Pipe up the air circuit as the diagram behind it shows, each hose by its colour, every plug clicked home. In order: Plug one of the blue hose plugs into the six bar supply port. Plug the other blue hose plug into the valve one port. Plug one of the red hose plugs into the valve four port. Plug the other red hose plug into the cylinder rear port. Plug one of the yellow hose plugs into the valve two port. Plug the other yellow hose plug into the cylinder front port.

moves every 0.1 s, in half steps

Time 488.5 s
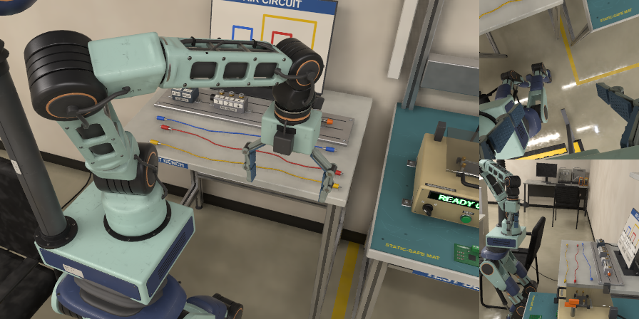C541 R524659417501600500591499460138e445574382

R500500500500500500460
R492502514499504502460
R478504536498510506460
R463508562496516509460
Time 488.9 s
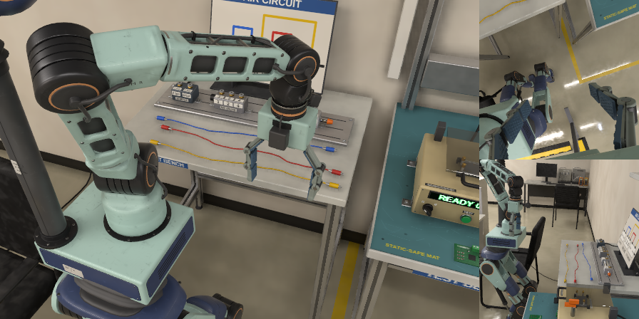C541 R521659422498600499589502455111e446572385

R454510581494520511460
R450512590493522512460
R449512592495522514460
R446514592495522514474
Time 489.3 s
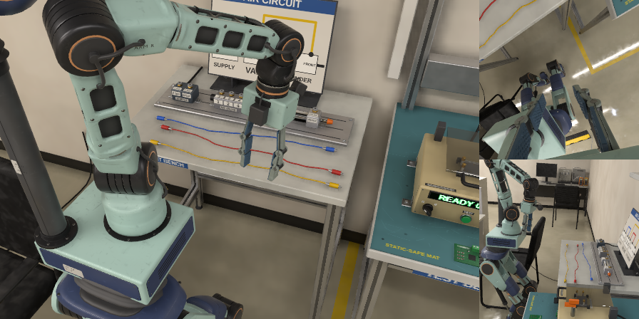C541 R511662442488599495580507441053e448566399

R447514590496522512500
R447512590496524512500
R447512593496524515500
R447514593496524515500
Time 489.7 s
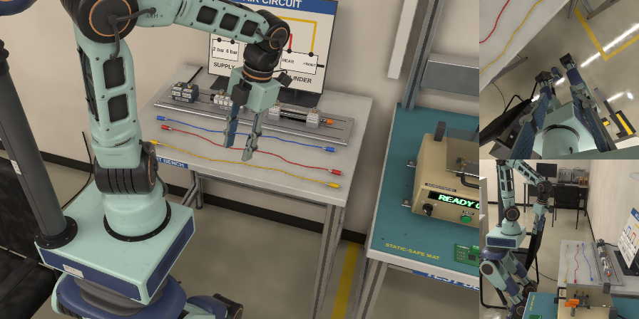C541 R499665462477597493568511428049e450563417

R447516593495524514500
R447516593496524512500
R449516594498524513500
R449518592498524513500
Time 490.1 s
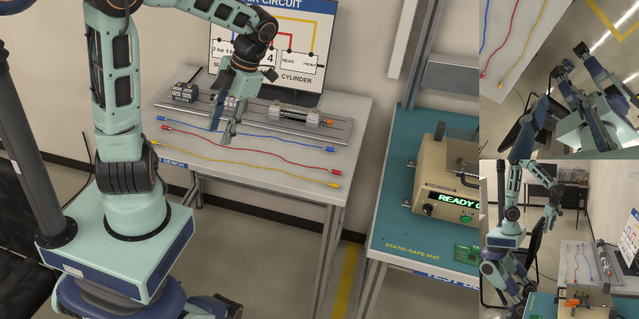C541 R488669482467594494553513416049e450563437

R449518592498524513500e485514589
R449518592498524513500e484518588
R449520594496524512500e487522580
R450522593496524512500
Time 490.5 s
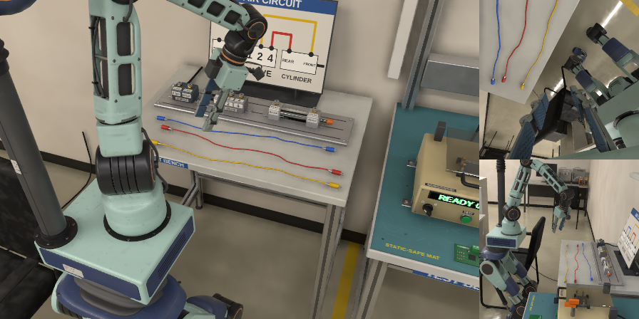C541 R477673503457590496536513408049e447566456

R449522592496524515500
R449522592496524515500
R451524591498524513500
R450526593498524513500
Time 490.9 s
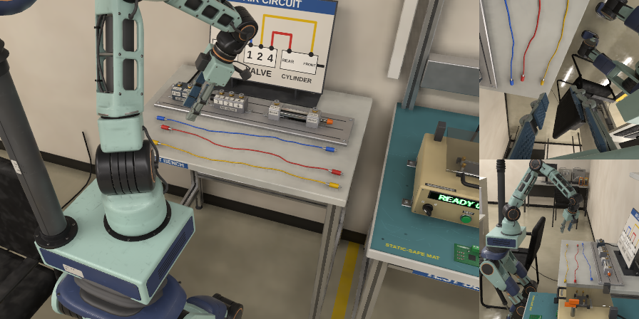C541 R466679522448585501519512402049e446573471

R449528592498524513500e488536559
R449530592498524513500e487538558
R450532590498524513500
R451536588496526512500
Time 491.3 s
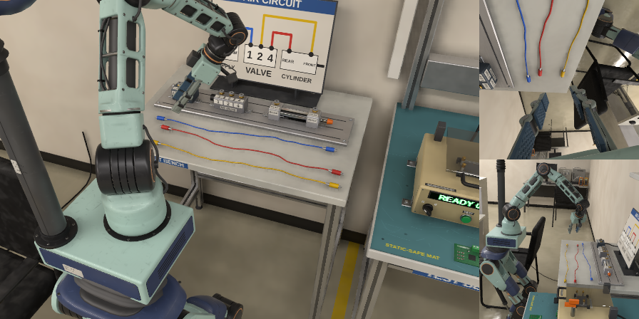C541 R455685542440580507500508400049e444582484

R452540587496526512500
R453544585498524513500
R455548584498524513500
R457558578498524513500e494554548
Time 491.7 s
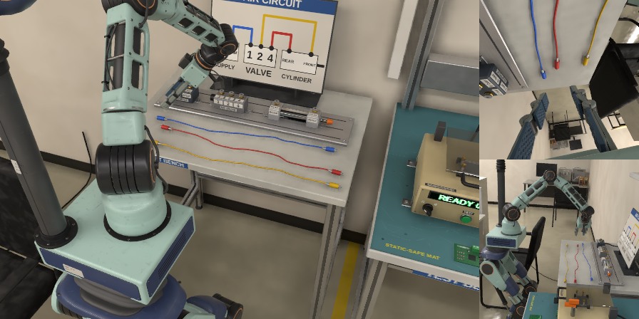C541 R445696560435574514482503402049e443592495

R461568571498526513500e495558546
R472570554498520509500
R486564532499510504500
R494544515502504501500
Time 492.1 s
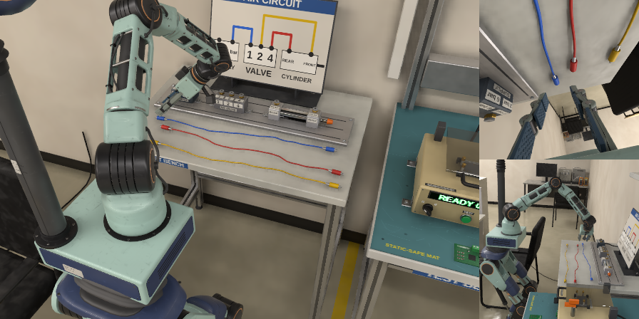C541 R439710570432571519472499404049e443604504

R501520506
R500502500
hold
hold
hold
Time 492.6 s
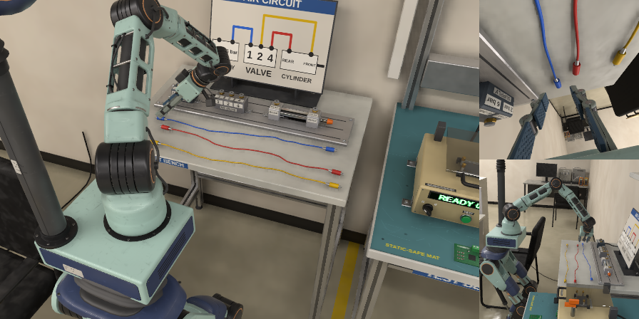C541 R439711570432571520471500404049e444605504

R500500500500500500492
R497504500
R493508502
R492508501
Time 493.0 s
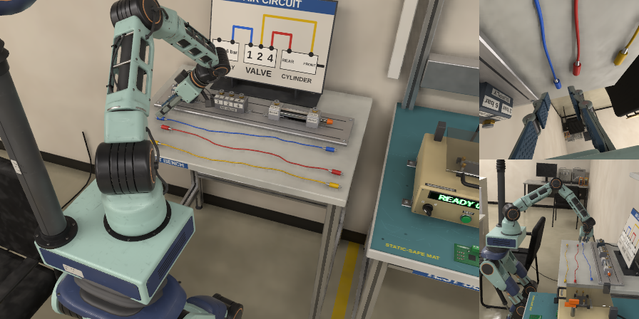C541 R438712570432571520471500404041e443606505

R493508502500502500500
R494510501
R493510500
R493508500
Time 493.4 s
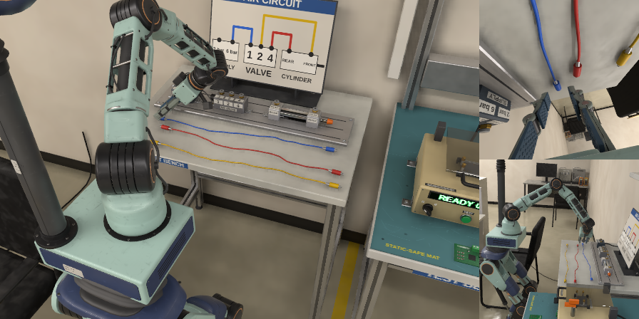C541 R437714570432570521470500405041e443606505

R493508502
R493510502500500500485
R494510501
R498510499
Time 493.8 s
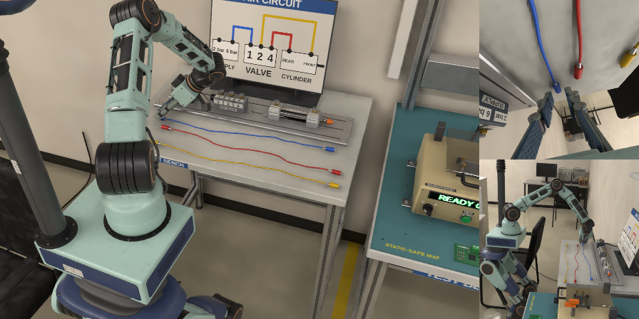C541 R435716571432571521470500404026e442607506

R500512500
R502512501
R500510500
R501510498
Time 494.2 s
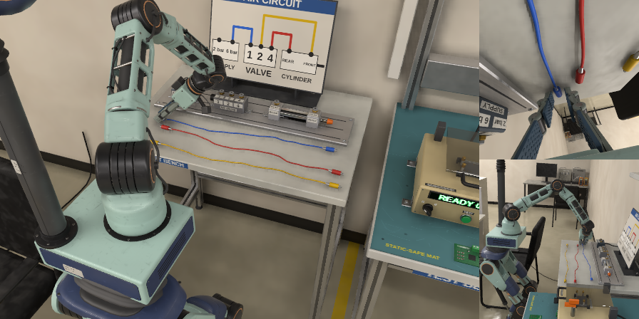C541 R435718571432570521470500404026e443609507

R500512500
R500500500
hold
hold
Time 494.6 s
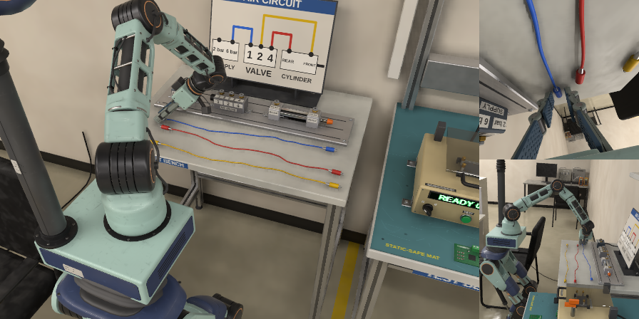C541 R435718571432570521470500405026e443609507

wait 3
R500502500500500500475
hold
R500504500
hold
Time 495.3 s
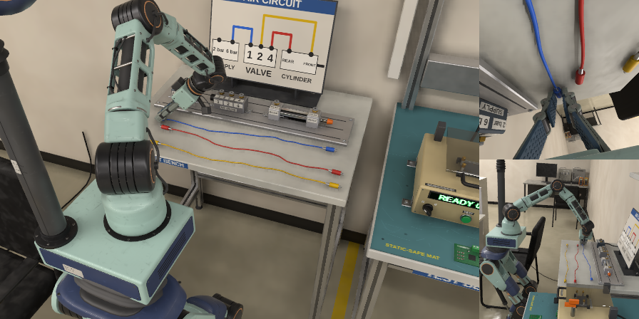C541 R435719571432570521470500405013e443609507

hold
hold
hold
R500482500503496492500
